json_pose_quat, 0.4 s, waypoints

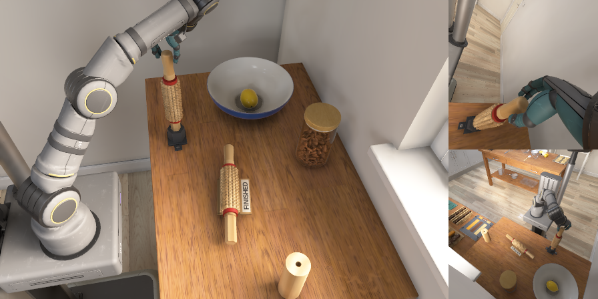R 360 310 320, 0 0 -100, -76 65 0, 39, tips 13 14 105, 20 65 105, 5 65 105. Base. Camera 352 -532 924, 12 64 -76, 98 -18 1
{"arm": {"position": [0.360, 0.310, 0.320], "rotation": [0.002, -0.420, 0.908, 0.001], "gripper": 0.039, "thumb": [0.013, 0.014, 0.105], "index": [0.020, 0.065, 0.105], "middle": [0.005, 0.065, 0.105]}, "base": [0.000, 0.000, 0.000]}

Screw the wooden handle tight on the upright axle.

{"arm": {"position": [0.360, 0.309, 0.320], "rotation": [0.001, -0.419, 0.908, 0.001], "gripper": 0.023, "thumb": [0.013, 0.023, 0.105], "index": [0.020, 0.057, 0.105], "middle": [0.005, 0.056, 0.106]}}
